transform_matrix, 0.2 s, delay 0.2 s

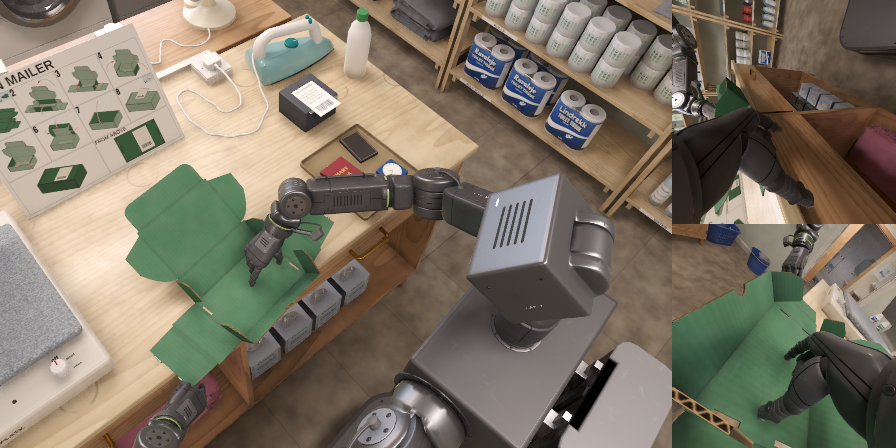R 520 12 874, 1 0 -100, 2 100 0, 47, tips 13 -1 105, 12 81 106, 5 36 62, -8 34 56, -18 33 50. L 442 321 845, 61 -2 -79, 14 99 9, 60, tips 13 10 103, 13 -89 104, 5 -37 62, -8 -34 56, -18 -33 50. Base. Camera 80 405 1945, 32 -46 -83, -74 -66 9
right matrix: -1.000 0.019 0.008 0.520 0.019 1.000 0.001 0.012 -0.008 0.001 -1.000 0.874; gripper: 0.047; thumb: 0.013 -0.001 0.105; index: 0.012 0.081 0.106; middle: 0.005 0.036 0.062; ring: -0.008 0.034 0.056; little: -0.018 0.033 0.050
left matrix: -0.775 0.143 0.615 0.442 0.167 0.986 -0.019 0.321 -0.609 0.088 -0.788 0.845; gripper: 0.060; thumb: 0.013 0.010 0.103; index: 0.013 -0.089 0.104; middle: 0.005 -0.037 0.062; ring: -0.008 -0.034 0.056; little: -0.018 -0.033 0.050
base: 0.000 0.000 0.000

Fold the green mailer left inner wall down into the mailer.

right matrix: -1.000 0.022 0.002 0.519 0.022 1.000 0.001 0.010 -0.002 0.001 -1.000 0.864; gripper: 0.033; thumb: 0.016 0.001 0.105; index: 0.013 0.074 0.106; middle: 0.005 0.037 0.062
left matrix: -0.794 0.111 0.598 0.457 0.034 0.990 -0.139 0.313 -0.607 -0.090 -0.789 0.895; middle: 0.004 -0.037 0.063; ring: -0.008 -0.034 0.055; little: -0.018 -0.033 0.049
